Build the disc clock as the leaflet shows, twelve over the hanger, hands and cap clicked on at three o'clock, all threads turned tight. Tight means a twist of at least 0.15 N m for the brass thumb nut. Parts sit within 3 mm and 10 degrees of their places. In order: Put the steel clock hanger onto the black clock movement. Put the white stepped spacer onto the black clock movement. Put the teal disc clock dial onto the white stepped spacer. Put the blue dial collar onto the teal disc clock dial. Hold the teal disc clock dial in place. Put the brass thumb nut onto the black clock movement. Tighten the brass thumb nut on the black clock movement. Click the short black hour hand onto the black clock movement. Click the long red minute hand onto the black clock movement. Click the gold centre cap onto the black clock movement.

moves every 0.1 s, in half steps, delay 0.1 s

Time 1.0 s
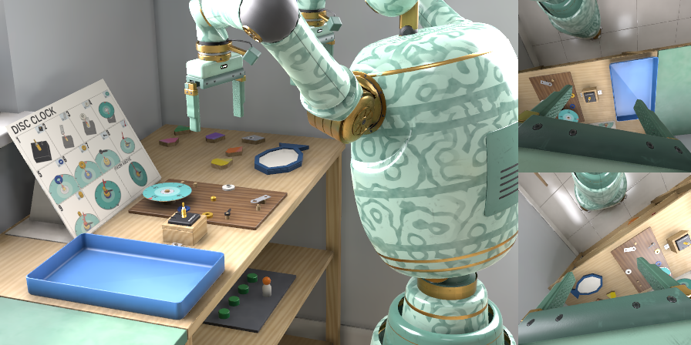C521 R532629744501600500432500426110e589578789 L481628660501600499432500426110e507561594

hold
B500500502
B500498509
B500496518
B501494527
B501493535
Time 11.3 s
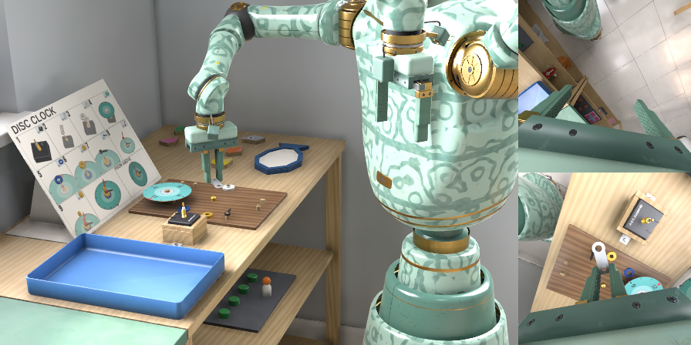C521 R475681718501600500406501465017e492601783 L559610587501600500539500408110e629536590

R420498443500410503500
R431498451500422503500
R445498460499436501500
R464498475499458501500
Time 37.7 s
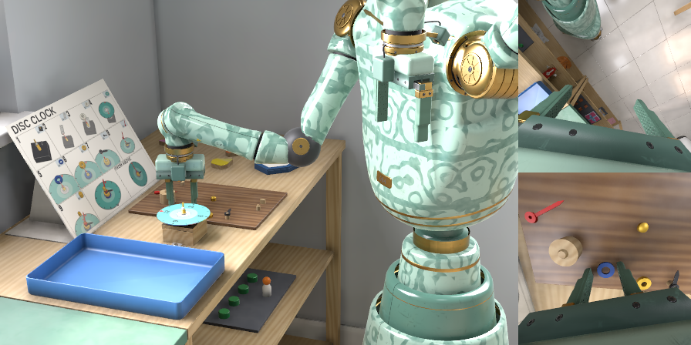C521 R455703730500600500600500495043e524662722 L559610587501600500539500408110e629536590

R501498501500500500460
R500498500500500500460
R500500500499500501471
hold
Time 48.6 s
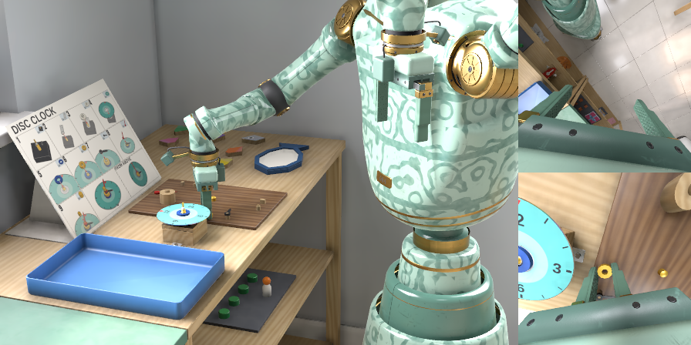C521 R470703718500600500484500599024e511648777 L559610587501600500539500408110e629536590

R500438500500498500500
R498412496500490500500
R497404489501478499500e464460497
R489418476501456499500e465470479
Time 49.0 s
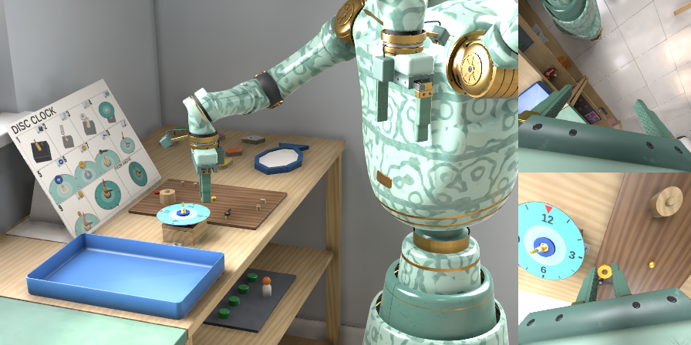C521 R469690717499600500479500598024e507643779 L559610587501600500539500408110e629536590

R481442464501436499500e467484462
R477470454500418500500e475502447
R475488450501408501500e483514438
R474498449500404503500
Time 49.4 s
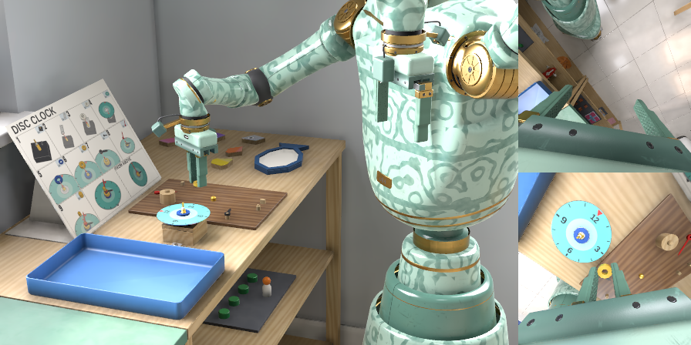C521 R465680710501600500435500576024e501640772 L559610587501600500539500408110e629536590

R474498449499406501500
R478498456499416501500
R483498463500430503500
R488498475500454503500
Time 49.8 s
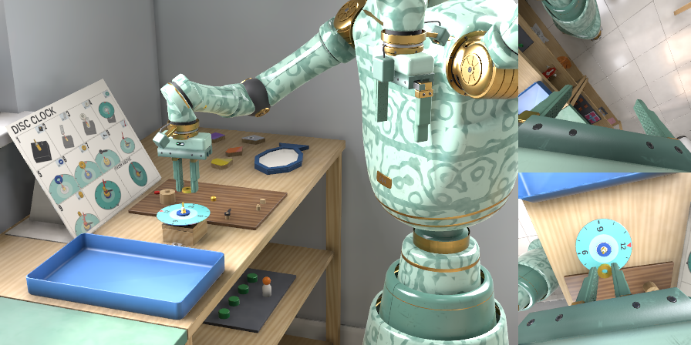C521 R460680700500600500403500523024e499642759 L559610587501600500539500408110e629536590

R494500486500474500500
hold
hold
hold
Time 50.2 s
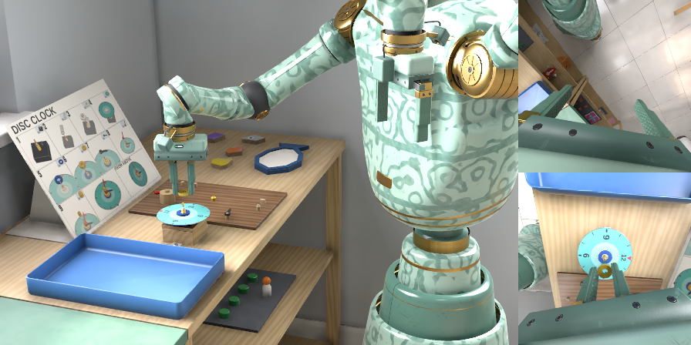C521 R459680697500600500400500506024e498643755 L559610587501600500539500408110e629536590

hold
R498502496
R498506490
R500512489e508512483
R498518490
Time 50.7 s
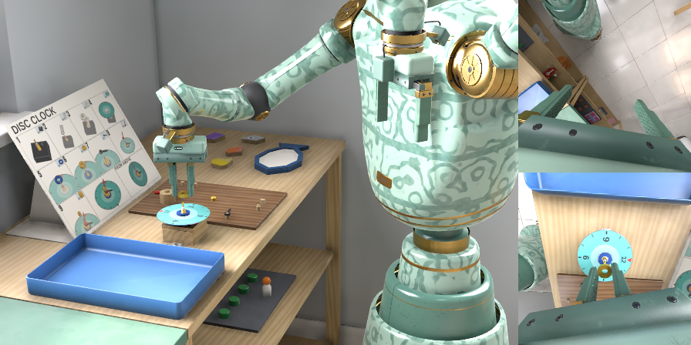C521 R459681696501600500400501506024e498643754 L559610587501600500539500408110e629536590

R500526494
R499528499
R500526500
R500522500
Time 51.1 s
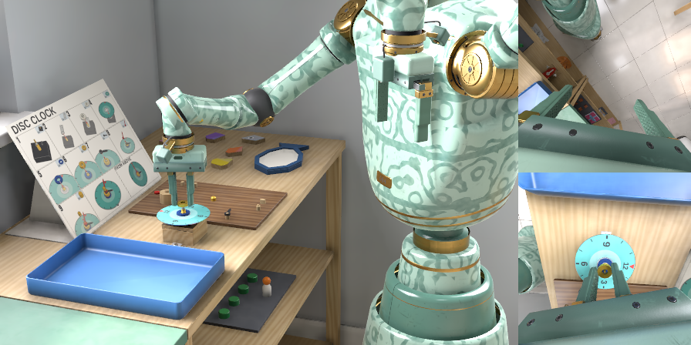C521 R458686695501600500400501506024e500646751 L559610587501600500539500408110e629536590

R500516500
R500510500
R501504501
hold
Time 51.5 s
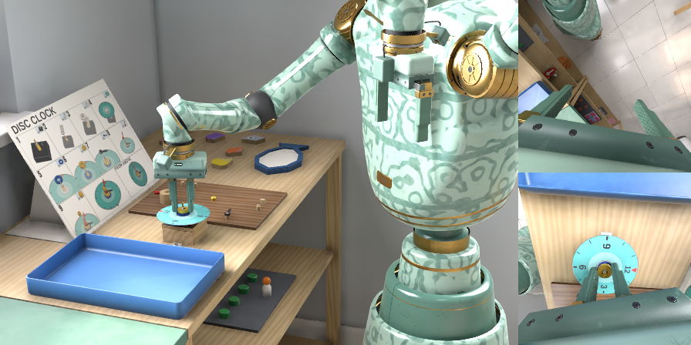C521 R458689695501600500400501506024e502648750 L559610587501600500539500408110e629536590

hold
R500500500500514500500
R500500500500534500500
R499500501500562500500
R500500503500588500500e503504500
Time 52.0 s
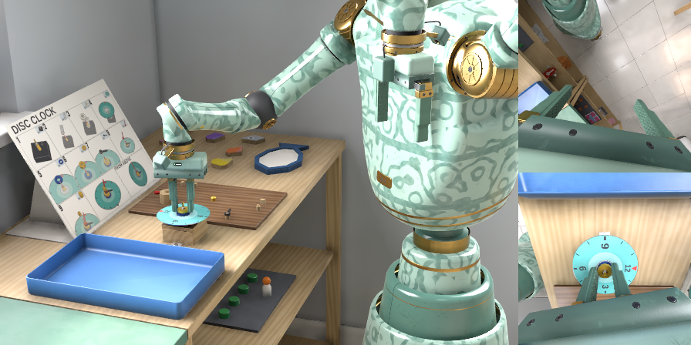C521 R458689695501600500402501517024e502648751 L559610587501600500539500408110e629536590

R500500503500606500500
R500500503500612500500
R500500500500614500500
R501500501500614500500e500500500
